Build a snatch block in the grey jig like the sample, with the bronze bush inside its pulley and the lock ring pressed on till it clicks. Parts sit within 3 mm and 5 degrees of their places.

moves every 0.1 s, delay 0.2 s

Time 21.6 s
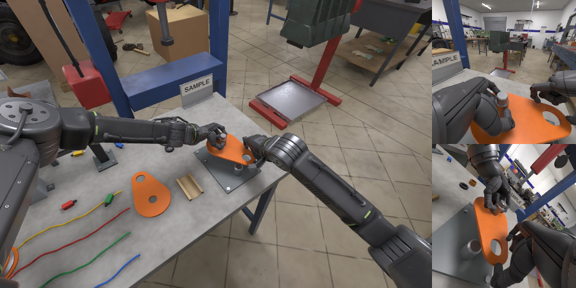C548 R529628351498599516465484592031t512509591i513569592m505537562r492534556l482533550e591605271 L509625362568572484475503403009t515475590i515444591m506461552r492465547l482465542e424556306 E500549

R486502493502516499500 L500504497501515500500
R489504495501511499500 L501506496501511500500
R493503498 L502505495
R495501499500504500500 L503503495
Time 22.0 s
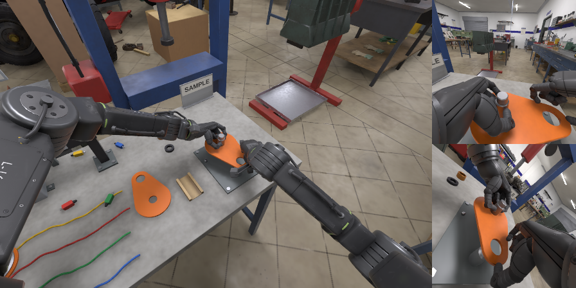C548 R524629347503598517484483597030t513510591i513569592m505537562r492534556l482533550e583611270 L507626363564571472456505411009t515475590i515444591m506461552r492465547l482465542e430553308 E500549

hold
Rt504503497
hold
hold
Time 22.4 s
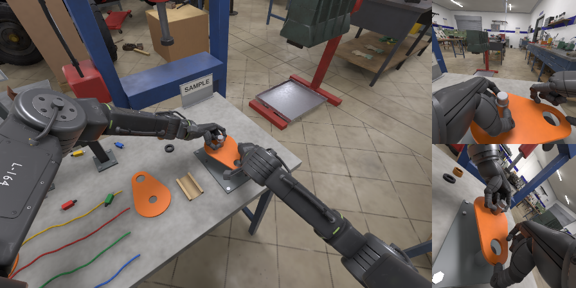C548 R523631346504598517489483598031t513510591i513569592m505537562r492534556l482533550e581612269 L507628363563571469451505413009t515475590i515444591m506461552r492465547l482465542e432555308 E500549

R498496501500501499500e508487515 L506500495500502499500
R500497500500503499500e516478523 L507501495500503498500
R501502500500503498500e516479521 L508506495
R502507501 L507511494501502499500
R501512501 L506515494
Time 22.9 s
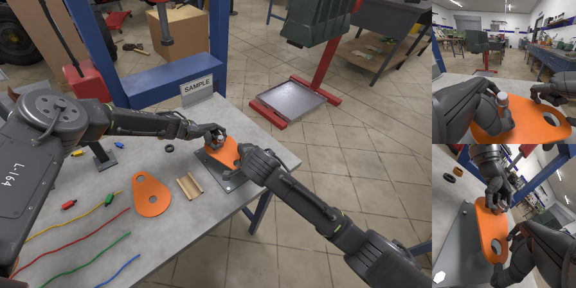C548 R523631346505598517490483598030t513510591i513569592m505537562r492534556l482533550e583610272 L507628363563571468450505413009t515475590i515444591m506461552r492465547l482465542e433555308 E500549

R499515501t503502497 L505517494e504523498
R498516501 L504519494
R498517501 L504519495
R498515501 L503518495
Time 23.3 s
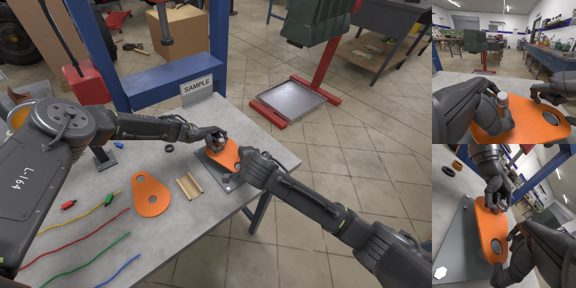C548 R524635346507598517491483598030t513510591i513569592m505537562r492534556l482533550e586607273 L508632363563570467449505414009t515475590i515444591m506461552r492465547l482465542e434560308 E500549

R498513501 L504516495
R498510501 L504513494
R498507501 L504510495
hold
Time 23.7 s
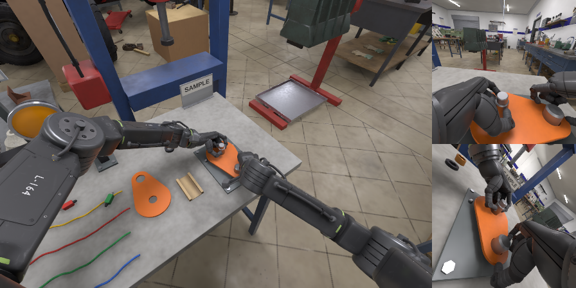C548 R524642346507598517491484598030t513510591i513569592m505537562r492534556l482533550e585609271 L508639363563570467449505414009t515475590i515444591m506461552r492465547l482465542e436566307 E500549

hold
R498497502t503502497
hold
hold
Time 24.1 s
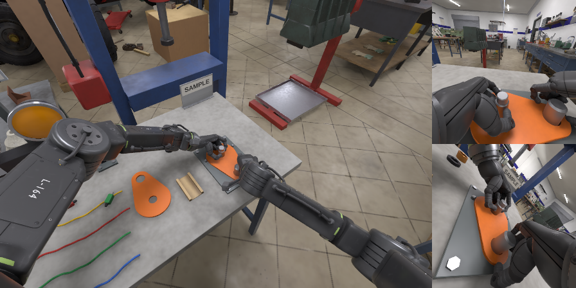C548 R524644346507598517491484598030t513510591i513569592m505537562r492534556l482533550e585609271 L508641363563570467449506414009t515475590i515444591m506461552r492465547l482465542e437569307 E500549

R500497499t503500499i499502501 L503499495t501491496i501510495r500499500
R502497496t504500499i500502501 L502499496t500497499i500504499m500500501
R504497493t504499499 L501499496t500501500i500499500r500501500
R505497491500501500500 L500499497t500501500r500501500
R506497489t503498500 L499499498t500502500i501499500
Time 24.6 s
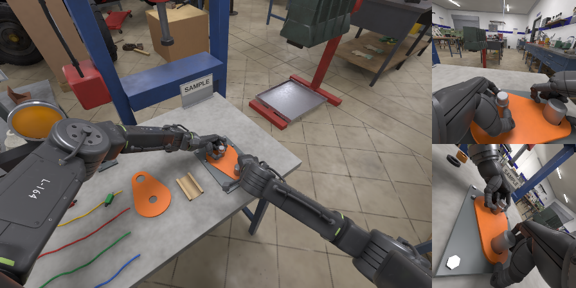C548 R524644346507598517491483598030t513511591i513570592m505537562r492534556l482533550e585609270 L508641363563570467449506414010t515475590i514444592m506461552r492464547l482465542e437569307 E500549

R507498489t499498501 L497498499t499502500i500498500
R508497488t497498501 L494497501t499506500i499495499m500501501r500500501l500500501
R507495489t497501500i500498499 L489495504t498511501i498489499m500502505r500499504l500501503
R506493491t498505499i500496500r500500499l501500499 L482495508500496500500t498510501i498490499m500501505r500501504l501502505
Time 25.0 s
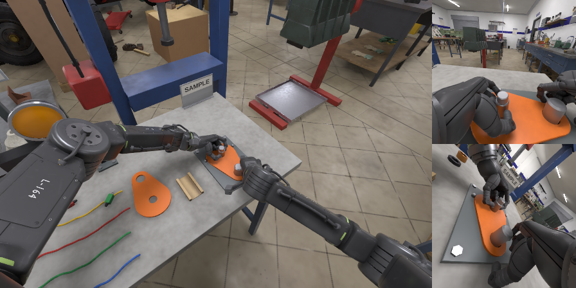C548 R526644343507598517492483598032t516509591i513571592m505537562r492534556l482533550e587609269 L507641363563570467449506414014t515478590i515440592m506461553r492465547l482465542e437569307 E500549

R504492493t499501499i500498499l501500500 L476495510500491501500t498507500i499495500m500500505l500501503
R502491496t500506499i501494498m500500499l500500499 L468496513499485501500m499500505r500502503l501502503
R500489497t500498500i500501499m500500501l500500501 L463496513499481501500t500502500l501501502
R500488498m500500501 L459496515499478502500m500501503l501501502
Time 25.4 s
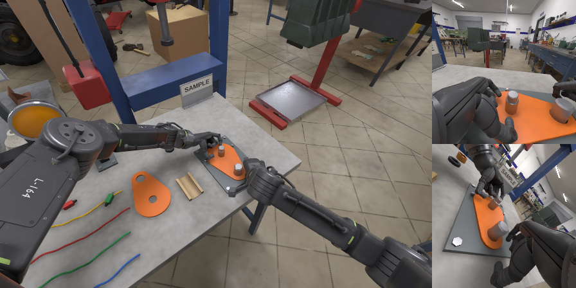C548 R528642340507598517492483598028t513511591i513568592m505537562r492534555l482533550e590609267 L502640366564571470453505412030t513489591i513431591m506462559r492466551l482466547e434568307 E500549

R500487499e502495506 L458496515499476502500r500500502
R500487499e502495507 L458496516499476502500l500500501
R500487499 L458496516499476502500
R500487499 L458497516499476502500r499499501
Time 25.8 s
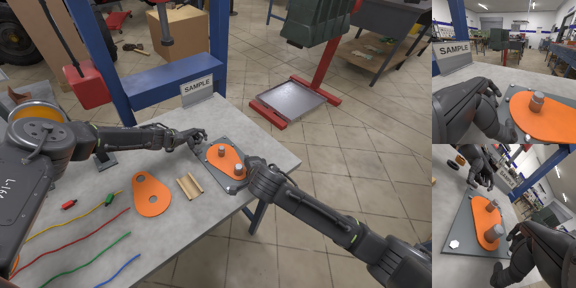C548 R528638340507598517492484598030t513510591i513568591m505537563r492534555l482533551e591608268 L489639372568572486476504403030t513490591i513431591m505463562r492467554l483468549e424566305 E500549

R500488499e502495507 L458497516498476502500l500500501
R498487499e509482518 L458497515498476502500
R499487499e517466528 L459497515499475502500
R500487499e520457533 L459497516499475502500
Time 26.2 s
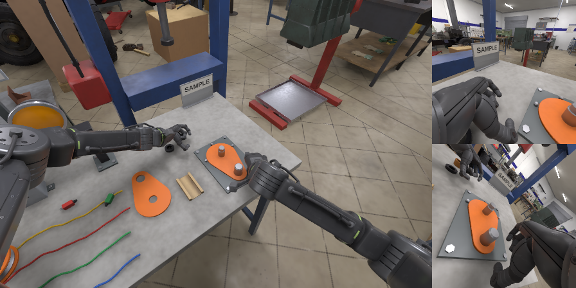C548 R528634340507598517492484598030t513510591i513569591m505537563r492534555l482533551e591607269 L475638378568573503502502400030t513490591i513431591m505464563r491466555l482468550e415566301 E500549

R502488499m500500499e519455532 L459497516499475502500
R502488499e514460527 L459496516499476502500
R502488499e510466522 L461496515499477502500
R501488499e507471517 L463497514499478502500
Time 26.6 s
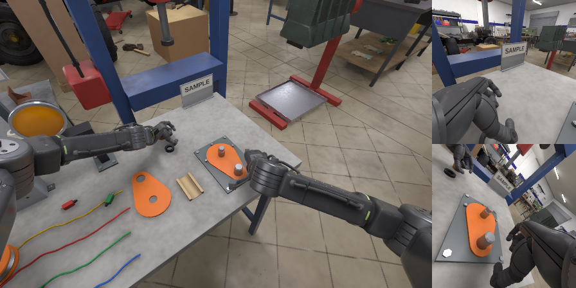C548 R528631340507598518492483598030t513510591i513569591m505537562r492534555l482533551e597595278 L462638384564575520530500405030t513490591i513431591m505464563r491466555l482468550e409568296 E500549

R501490499e505476514 L467497513500480502500
R501491499e503482510 L474497511500484501500
R501494499e502488507 L481498507500488501500
hold
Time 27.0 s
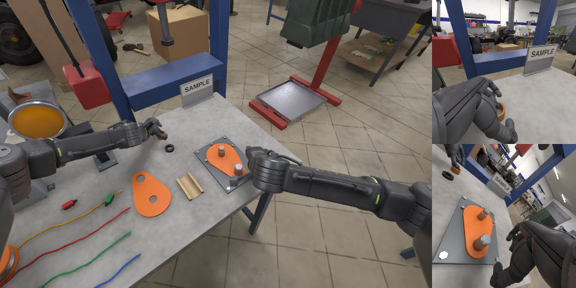C548 R528627340507598517492483598030t513510591i513569591m505537562r492534555l482533551e600585285 L450637389556576533551500414030t513490591i513431591m505464563r491466555l482468550e407570294 E500549

L496499501
hold
R500499499
L500499499
